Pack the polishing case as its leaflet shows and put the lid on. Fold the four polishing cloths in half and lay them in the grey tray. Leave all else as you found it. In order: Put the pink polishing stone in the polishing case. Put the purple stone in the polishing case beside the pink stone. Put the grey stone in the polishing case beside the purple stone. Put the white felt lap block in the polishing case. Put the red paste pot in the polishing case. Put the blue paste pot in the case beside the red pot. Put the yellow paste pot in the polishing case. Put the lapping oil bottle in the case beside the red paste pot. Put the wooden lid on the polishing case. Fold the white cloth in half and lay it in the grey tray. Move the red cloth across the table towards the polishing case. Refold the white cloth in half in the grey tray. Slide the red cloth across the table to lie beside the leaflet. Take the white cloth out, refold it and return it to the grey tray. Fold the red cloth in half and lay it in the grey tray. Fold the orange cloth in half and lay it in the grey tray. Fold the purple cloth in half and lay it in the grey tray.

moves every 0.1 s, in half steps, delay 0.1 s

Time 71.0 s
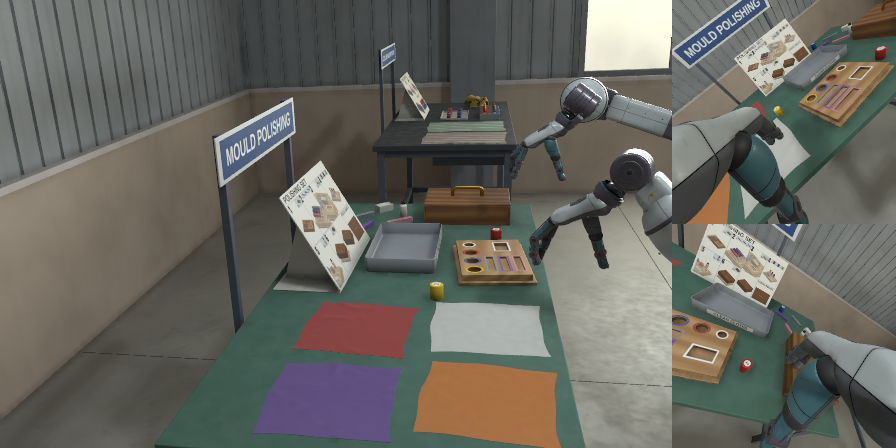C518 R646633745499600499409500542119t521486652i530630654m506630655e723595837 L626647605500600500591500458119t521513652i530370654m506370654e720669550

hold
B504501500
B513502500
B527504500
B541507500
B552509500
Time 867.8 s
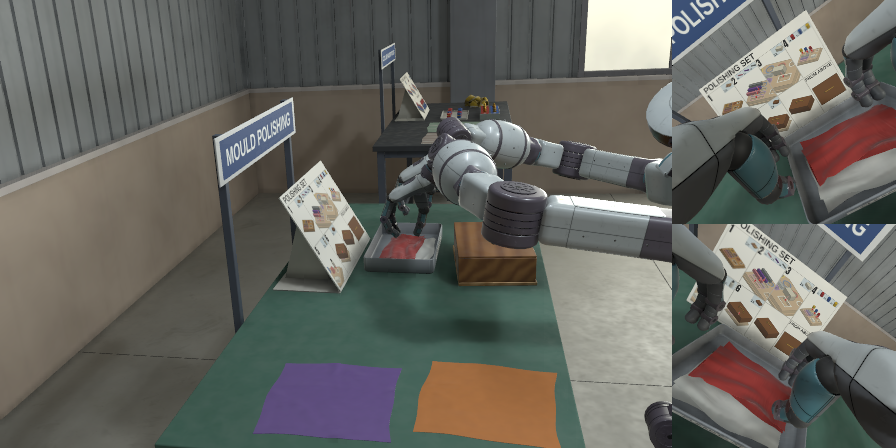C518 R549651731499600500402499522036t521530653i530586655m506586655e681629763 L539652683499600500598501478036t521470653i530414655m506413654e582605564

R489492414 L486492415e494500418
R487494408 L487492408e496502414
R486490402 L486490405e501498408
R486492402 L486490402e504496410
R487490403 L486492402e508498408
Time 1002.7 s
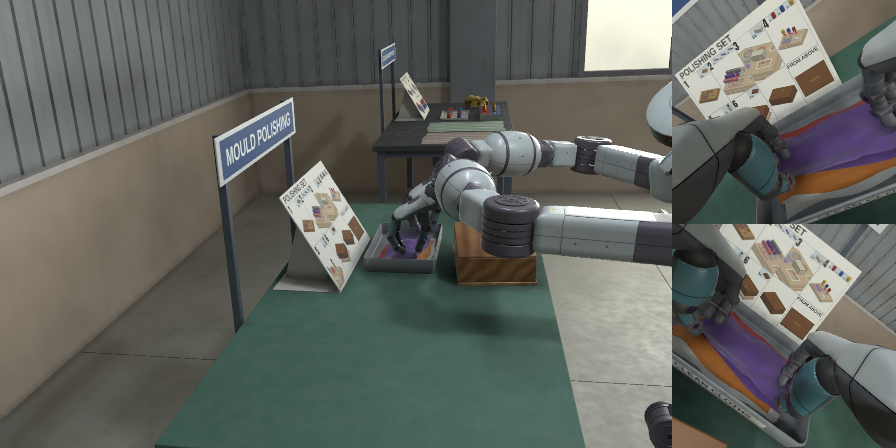C518 R557669742499600500401499513013t521541653i530575654m505575655e695627768 L542669697499600500599501487025t522465653i530419655m506420655e583616578

hold
R500496500 L500494500
R500490500 L500488500
R499482502 L500482500
R500478503 L500478500
R500472503 L500472500
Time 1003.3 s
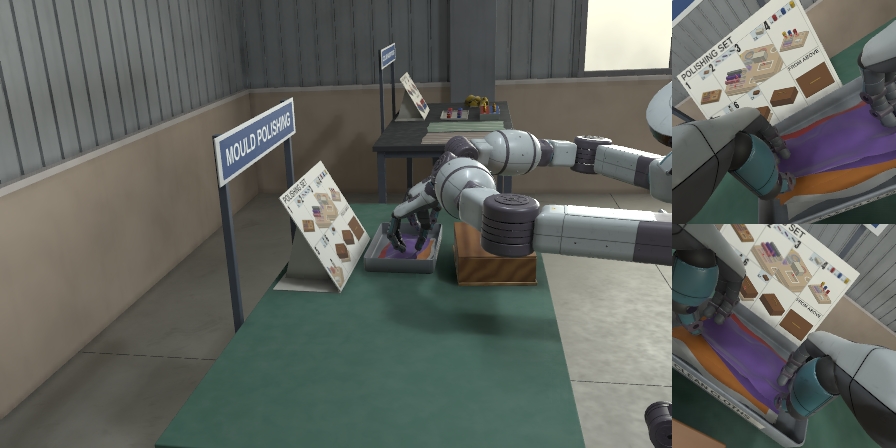C518 R557667742499600500401499513013t521541653i530575654m505575655e695626768 L542667697499600500599501487024t522464653i530420655m506420655e584616578

R502468504 L500466500
R502460504 L500460500
R501456506 L500456500e503470502
R501456506 L500458500
R499462504 L500462500
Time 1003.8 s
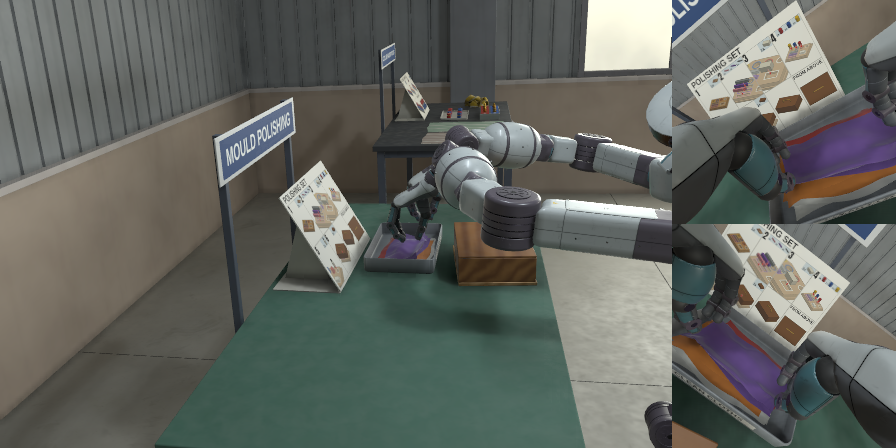C518 R558658743499600500401499513013t521541653i530575654m505575655e694624768 L542658697499600500599501487024t522464653i530420655m506420655e584611579

R500470503 L500470500
R499474502 L497474500
R499480502 L498480499
R500486500 L500486500
R500494500
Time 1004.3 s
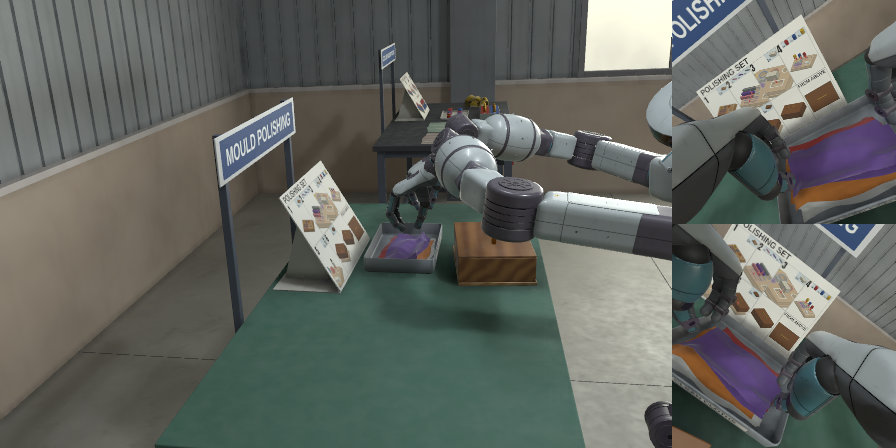C518 R558651744499600500401499513013t521541653i530575654m505575655e693623767 L542651697499600500599501487024t522464653i530420655m506420655e585607579

hold
L500500500
R500500500
hold
R502498501t500497500i500503500m500503499 L501498498t500503500i500497500m500496500
R502496504t500493500i500507500m500506499 L502494494t500507500i500493500m500493500
R505490506500502500500t500490500i500509500m500509500 L501488488t500510500i500490500m500490500
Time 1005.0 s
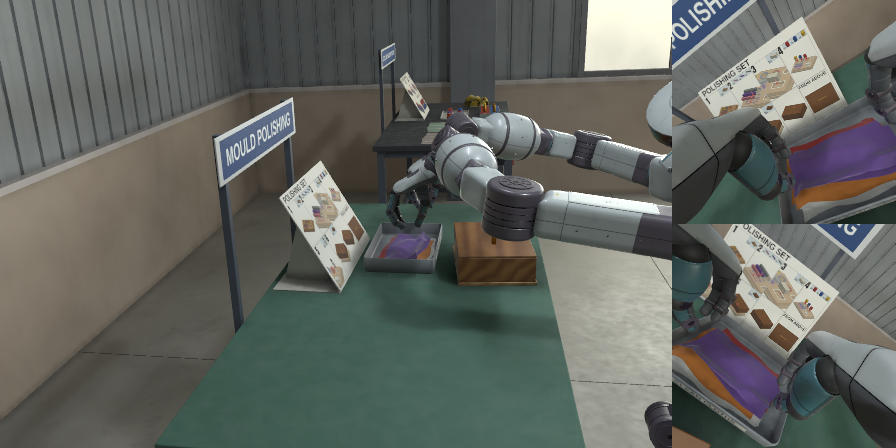C518 R558650744499600500401499513014t521541653i530575654m505576655e693622767 L542650697499600500599501487026t522465653i530419655m506419655e585607579

R506486509t500489500i500510500m500510500 L501484481500498500500t500511500i500489500m500490500
R508482510500502500500t500489500i500511500m500511500e510488502 L502480477t500511500i500489500m500489500
R510480514500504500500t500489500i500511500m500511500 L503476471500498500500t500511500i500490500m500489500
R512474518t500489500i500511500m500511500 L504470466500498500500t500511500i500490500m500489500e496478471
R514470522500504500500t500489500i500511500m500511500 L504464459500496500500t500511500i500489500m500490500
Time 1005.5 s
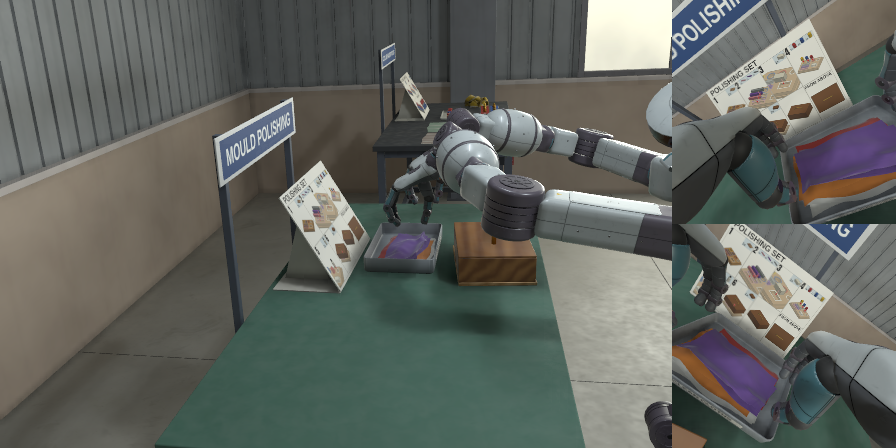C518 R559646746499600500401499515046t521525653i530592654m505592654e695620768 L543646692499600500599501488058t521481653i530402655m506402655e584605575

R517468524500506500500t501489500i500511500m500511500 L505462455500496500500t500511500i500489500m500490500
R520470527501506498500t501489500i500511500m500511500 L504466449498496499500t500509500i500491500m500491500
R519470528501506498500t500489500i500511500m500511500 L505468447498496499500t500506500
R519470528500506500500t500492500e506494502 L505470445500496497500e497482452
R521472529500506500500t500495500e515494503 L506472443500494497500e497480452
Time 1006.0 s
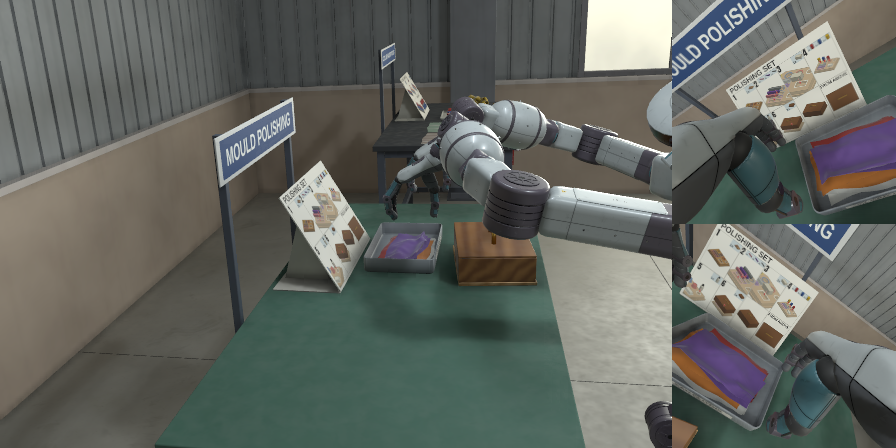C518 R564639753499600500402499519081t521508653i530610654m505609654e698618768 L544637681498600500600502491088t521496653i530387655m506387655e583600564

R523474530500506500500 L507474441498494499500
R523474533500506500500 L510478441500496500500
R523480533500506500500 L508486440500496500500
R523480533501506498500 L506488439498494499500
R525482534501506498500 L506488439498494499500e502490448
